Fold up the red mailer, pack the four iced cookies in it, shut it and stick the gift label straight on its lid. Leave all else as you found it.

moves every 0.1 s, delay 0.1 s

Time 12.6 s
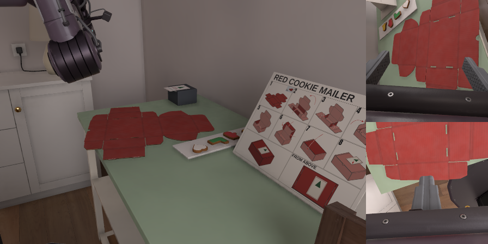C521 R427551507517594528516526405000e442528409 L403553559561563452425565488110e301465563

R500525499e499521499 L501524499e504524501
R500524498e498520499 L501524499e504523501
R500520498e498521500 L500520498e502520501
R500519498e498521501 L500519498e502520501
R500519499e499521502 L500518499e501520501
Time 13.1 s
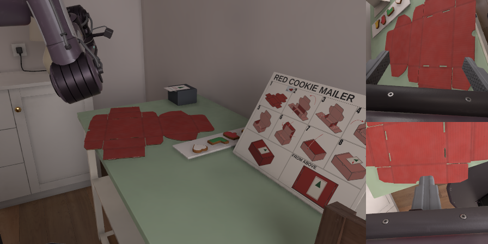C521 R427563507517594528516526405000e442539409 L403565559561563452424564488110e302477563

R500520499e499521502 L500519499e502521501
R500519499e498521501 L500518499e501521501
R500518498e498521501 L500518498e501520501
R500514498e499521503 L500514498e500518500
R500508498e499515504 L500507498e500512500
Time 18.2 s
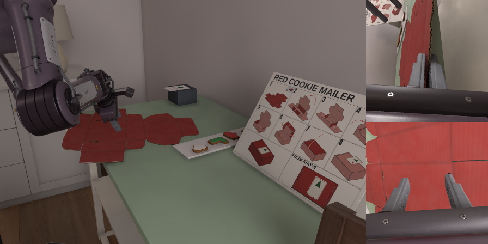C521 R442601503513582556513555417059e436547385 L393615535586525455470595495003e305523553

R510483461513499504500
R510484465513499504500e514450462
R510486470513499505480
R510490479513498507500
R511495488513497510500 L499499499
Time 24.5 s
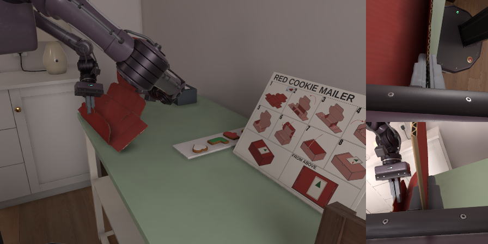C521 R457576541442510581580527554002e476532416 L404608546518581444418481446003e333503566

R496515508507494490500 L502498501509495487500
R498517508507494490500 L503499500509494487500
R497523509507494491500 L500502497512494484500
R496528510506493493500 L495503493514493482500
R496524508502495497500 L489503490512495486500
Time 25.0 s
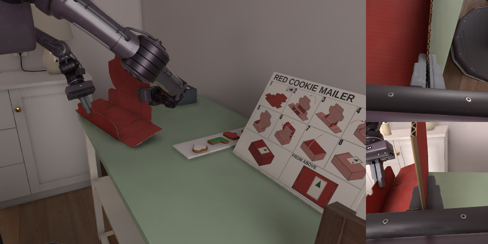C521 R455585546436511576576500565002e476532429 L404608547546581464424515436003e312505564

R500517506498499502500 L487504488508498491500
R502511502 L492504491504500495500
L496503495
hold
R500500499500500500500
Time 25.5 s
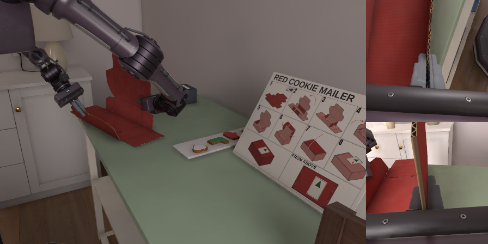C521 R455593549432512573573500568002e473533440 L400609543561576478432536436003e300506560

hold
hold
L500499499500500499500
hold
hold
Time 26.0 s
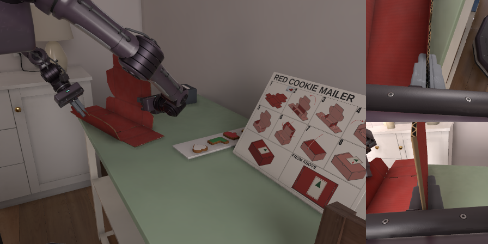C521 R455593549432512573573501568002e473533440 L400609543561576478432536436003e300506559

hold
L500499499500500501519
hold
L500500499500500500500
hold
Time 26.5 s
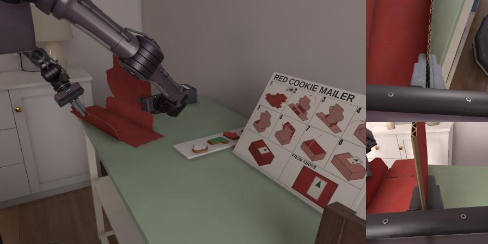C521 R455593549432512573573501568002e473533440 L400609543561577478432536436008e300505560

L499500499
hold
L499499499
L492485502498500502500
L484466506497498502500
L484463513494492503500
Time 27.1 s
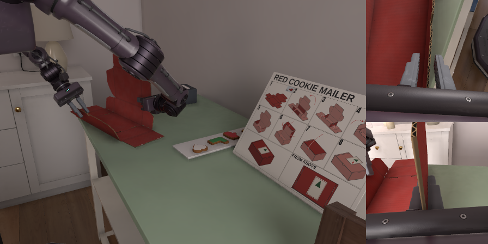C521 R455593549432512573573501568002e473533440 L399608543560577478431535436022e298504559

L488474521489484504500
L493484527485478505500
L496489529483476506500
L497490530482475507500
L496490530482475507478
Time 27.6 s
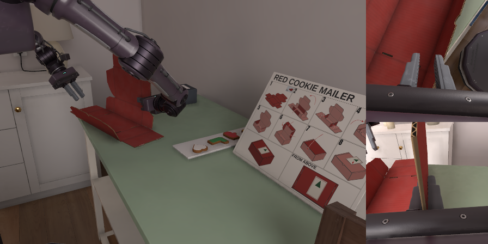C521 R455593549432512573573501568002e473533440 L393593556560577479454512412022e289497556

L502492529483476506500
L511497528482478505500
L517499526481479505500e524506513
L518500526481479505500e526506513
L518501527481480505500
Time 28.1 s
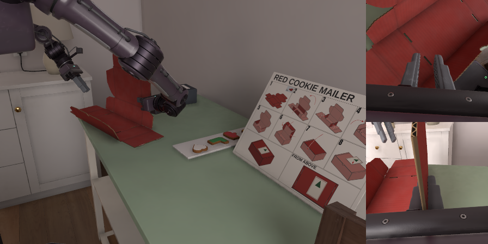C521 R455593549432512573573501568002e473533440 L396591573560577479497475403013e295498559

L519503528481480504500
L520507529480481504500
L521510531479482504500
R500499499 L521512531479483504500
L521513531479483503500e558515504
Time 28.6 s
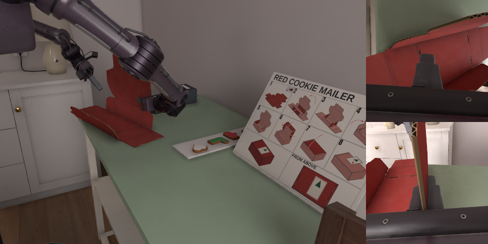C521 R455593549432512573573501568002e473533440 L406593588562574473531445422000e313505564

L517515523485487502500
L509517509494494501500
L502521498
L501521496
L498517489503500501500
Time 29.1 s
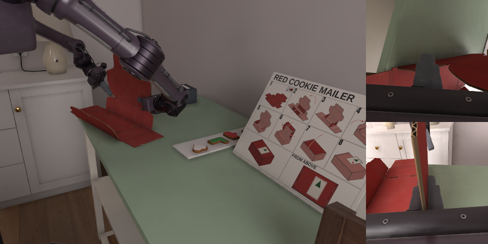C521 R455593550433512573573501568002e473533440 L415604599565568467548429449000e334512563

L492508479505499502500
L488501473507498504500
L489498470510498506500
L496498469512497506500
L504499469513497506500
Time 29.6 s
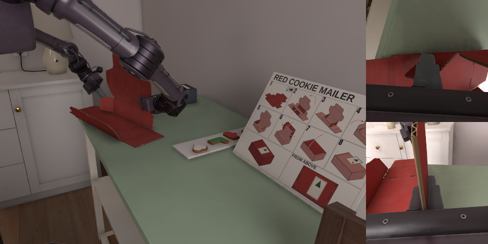C521 R455593549432512572573501568002e473533440 L411608588562575476553438442000e319513562

L512499472514497505500e493498499
L518499478514497505500
L520499485512498505500
L522499489510499504500
L521499495507499503500
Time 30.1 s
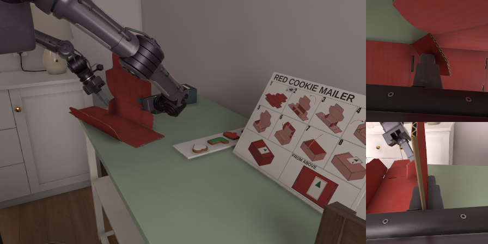C521 R455593549432512572573501568002e473533441 L417608575554584500562460433000e315513562

L518499499
L512499502
L505499501
L492489501499501501500
L476471501497502503500
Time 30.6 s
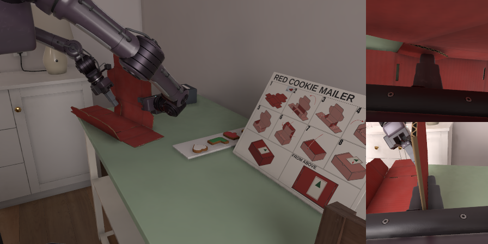C521 R456593550433512573574501568002e473533440 L425608575552585506564466431000e322515562

L473469501497502503500
L485484500
hold
L500500499
hold
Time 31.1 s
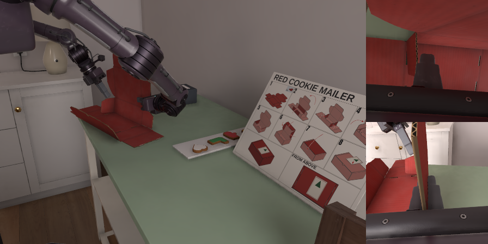C521 R455593549432512573573501568002e473533440 L417598575549587502564466431000e314509563

hold
hold
hold
hold
L483495488503497495540e476495495
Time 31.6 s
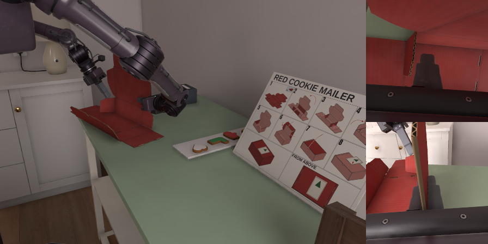C521 R455593549433512573573501568002e473533440 L417599575549587502564466431000e314509563

L467490475506495490540e450490487
L459487470507495487540e445488480
L459488470507495487540
L461490471506495488540
L463493471505495489540
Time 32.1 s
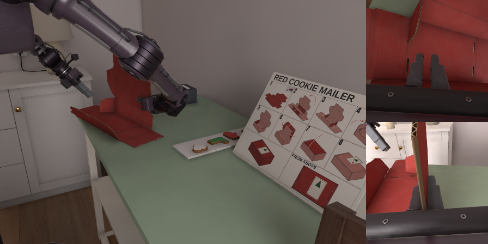C521 R455593549433512573573500568002e473533440 L399593562564575515563461433018e290503555

L464502471504496492540
L467513471503498495540
L476525478502499498538
L488532489
L505523504
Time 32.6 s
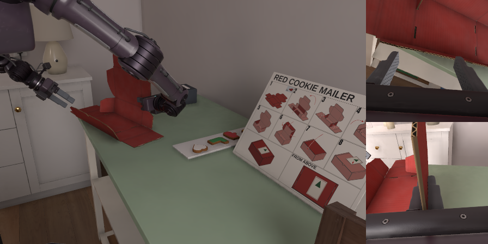C521 R455593549432512573573501568002e473533440 L382600549570568523562458434090e279500547

L519508517
L525501522501500501500
L525501522503500503500e519509512
L525503522506500505500
L524505521508500507500
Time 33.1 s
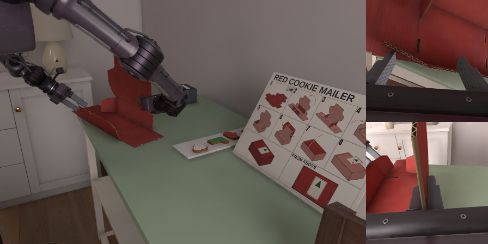C521 R455593550433512573574500567002e473533440 L393605559568569525563462432092e287507551

L519508515511500511500
L515510512514500513460
L511512509515500514460
L509511507513500513460
L505506503508500508460
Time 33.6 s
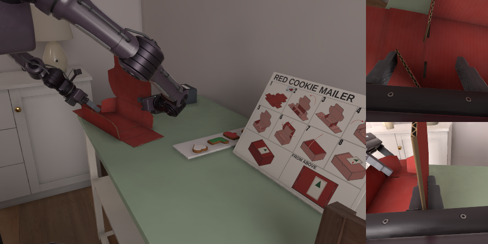C521 R455593549433512573574500567002e473533440 L402611567552574542568494427080e300516555

L501502499503500503460
L499500498500500500468
hold
hold
R499500498 L501500500
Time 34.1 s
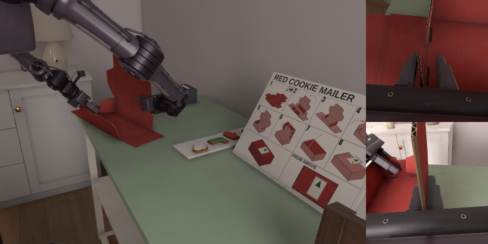C521 R455593549432512573573501568002e473533440 L403612568549575545568500427027e303519555

R496500496503500497500 L507504506
R493500493505500494500 L513507511
R491501491506500493500 L514507512499501502500e517504504
R491501490506500493500 L512506510496501505500
R491502491506500493500 L507507507494500507500
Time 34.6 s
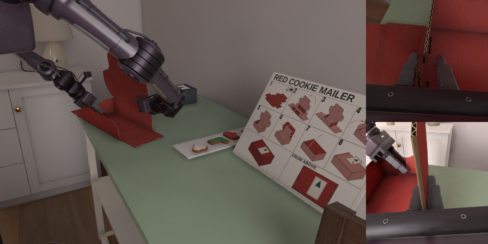C521 R453593547434512574573489567002e474533436 L408615573548576544568500426027e308520556

R491501492506500494500 L503507503494499507473
R493501494 L502504501496499504500
R495501496501499499500
hold
hold
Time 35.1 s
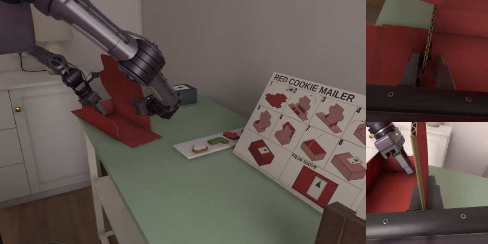C521 R450593545435511575573479566002e474534431 L410617574541583538568500427014e313521557

L499500499
hold
hold
R500500500495499505500
R502499502490499510500 L499501500
R503498503489499511500
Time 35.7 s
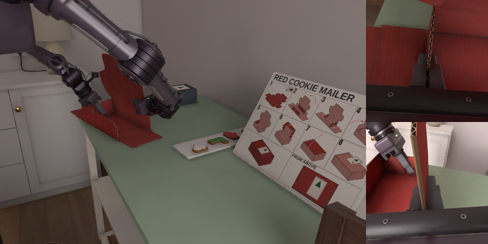C521 R451593545434512574573487567002e474534432 L410617574541583538568500426002e313521557

R504498503489500511500
R504498503489500511500
R503498503490500511524
R502498502494500507500
L499501500500500500500
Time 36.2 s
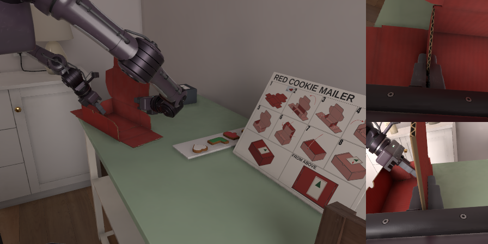C521 R452593547432512572573513567002e473534437 L410617574541583538568500427002e312521557

hold
R500498499500500500500
hold
R502499496
R515496480503500497500
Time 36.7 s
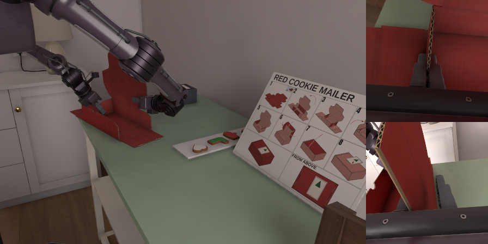C521 R453592547431512572573516567026e473533437 L410617574541583538568500427002e313521557

R530494464505501495474
R531495464500503499500
R523497474494504504500
R514501487487507510500
R507503497481510515500
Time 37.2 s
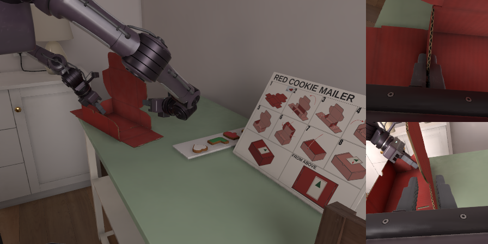C521 R465591533434513574575515564026e478530424 L410617574541583538568500427002e312521557

R504505501478511518500
R505505501478511518500
R505505501478511518500
R504505500477512518500
R503505500477511518500
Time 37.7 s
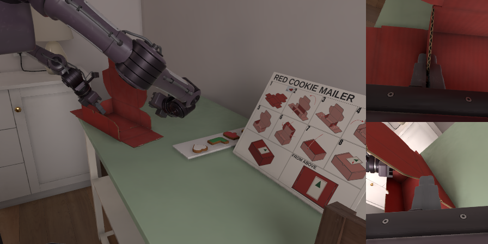C521 R469594532445526580571565528000e475533419 L410617574541583538568500427002e312521557

R504505500478511518500e500500501
R504505500478511518500
R504505499478511517500
R502506500478512515500
R499508500479512510500
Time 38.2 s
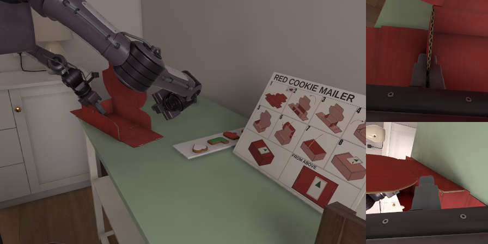C521 R472597532451542576545587481000e474534418 L410617574541583538568500427002e312521557

R493513501481511497500
R489517503483509486500
R489519503489507486500
R490519501495504490500
R484512496497502493500
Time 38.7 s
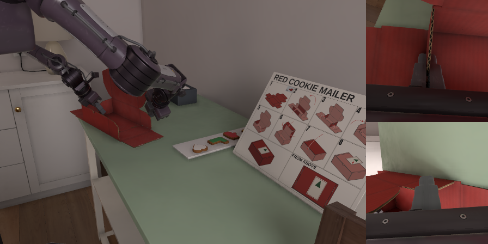C521 R468606534470567568546573449000e472536417 L410617574541583538568500427002e313521557

R475503491496502494500
R470499491495502491500
R468499494494502489500
R469500501493503488500e495506508
R471500509494504487500
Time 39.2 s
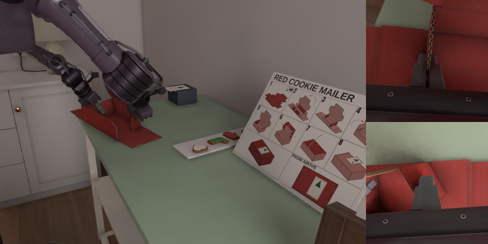C521 R454608531485577562555558440000e469539413 L410617574542583537567500426002e312521557

R476498516494503486500
R482498519494502487500
R489499522495502489500
R494500521496501492500
R499499519497500495500
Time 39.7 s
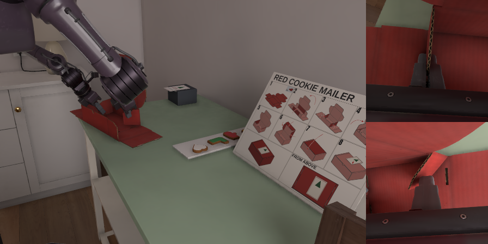C521 R445608541508584553563537432000e464544426 L410617574541583538568500427002e312521557

R502499515
R502499508
hold
hold
hold
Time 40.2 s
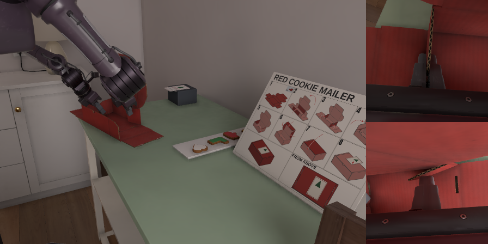C521 R445608546510585551564534431000e462545434 L410617574541583538568500427002e312521557

R500481483499499502500e505498489
R499465465497498505500e507498478
R494474453495497507500e504500473
R486491446494496508500e501500470
R482499444493496508500e502497468
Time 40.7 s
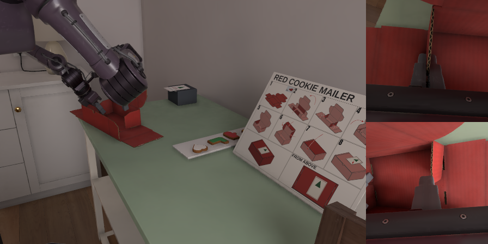C521 R442598531501588547563536432000e464544425 L410617574541583538568500427002e312521557

R482500445493496509500
R484504451493496508500
R486511460493497507500
R489522476494497504500
R495528493494498502500
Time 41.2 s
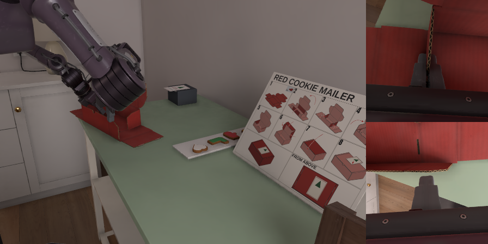C521 R434601505485592536563537432000e465542408 L410617574541583538568500427002e313521557

R506520509493498501500
R515506521494498501500
R514499527496499501500
R508499529
R498499528
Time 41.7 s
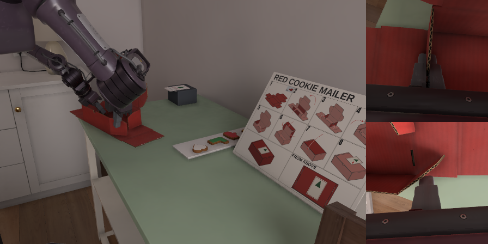C521 R438608514482595526564531430000e464544421 L410617574541583538569500427002e313521557

R491499525
R485499520
R481498516
R479498510
R479499505
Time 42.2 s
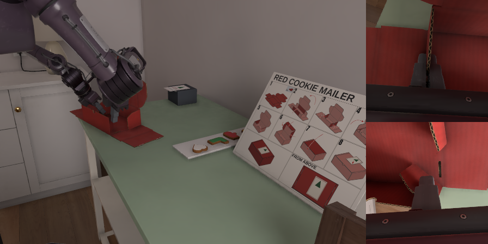C521 R432608526482595526564531430000e460546434 L410617575541583538568500427002e312521557

R481500500
R484499497
R491499497
R499497498501500500500
R518482499504501498500
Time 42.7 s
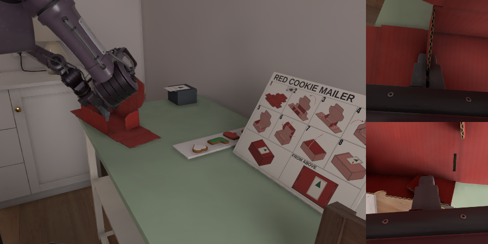C521 R424608527483595527564531430000e457548436 L410617574542583537567500426002e312521557

R533468499508502497500 L500501500
R525476498506502498500
R508492498
R500499500
hold
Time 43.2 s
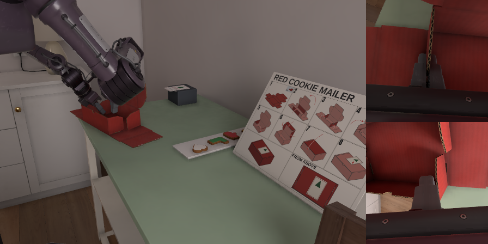C521 R434598526487593534564535431000e461546431 L410617574541583538568500427002e312521557

hold
hold
hold
hold
hold
R517496487511505500500e510494456
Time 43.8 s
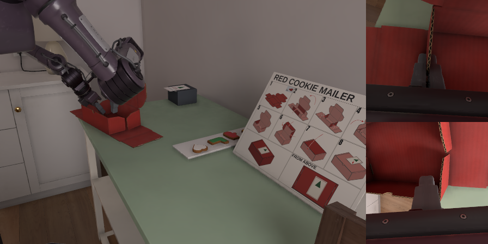C521 R434598526487593534564534431000e461546431 L410617574541583538568500427002e312521557

R533492476522509500500e516484413
R540490469526510500500e512471405
R541490470526511500500e506462417
R543493473526512500500e501460434
R546498474526513500500
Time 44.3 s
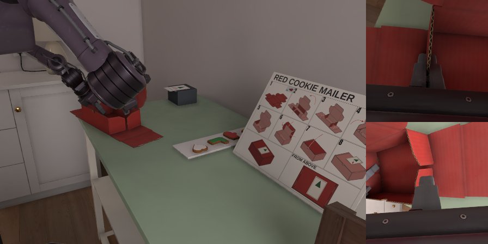C521 R449595515494576565553557438000e466534394 L410617574541583538568500427002e312521557

R549504473526514501500 L499501500497500497500
R551509473525514502500 L499501501492500492500
R537512481518511502500 L498501501488500489500
R512515494 L497501502486500487500
R493511509 L497501501489500490500
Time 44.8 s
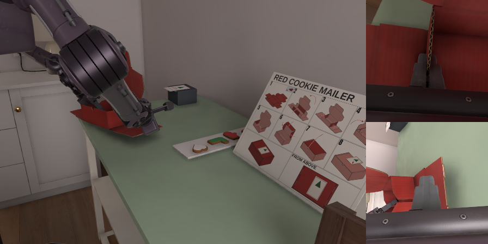C521 R472598502510544589540581456000e461525377 L410617574547582531568489427002e309520557

R482504518 L498501501
R481496519 L499501500502500502500
R486490513500500499540 L500501499508500507500
R490491510500500499540 L500501499510500510500e513501504
R489495510500500500540 L500501499511500510500
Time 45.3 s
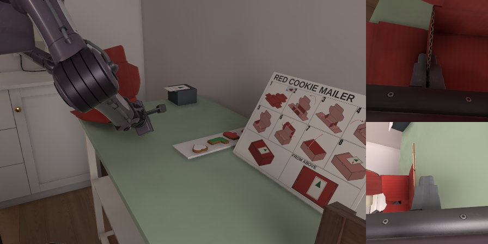C521 R467600508512541591539582458000e456533380 L410617574552581526566480428002e307520556

R487497512501500501540 L500502498510500509500
R485497514501500501540e496511509 L500502498507500508500
R483496517502500502540e495512511 L499503499504500506500
R481495519503500503534e492514512 L498503499501500503500
R479497521503500503500e489516514
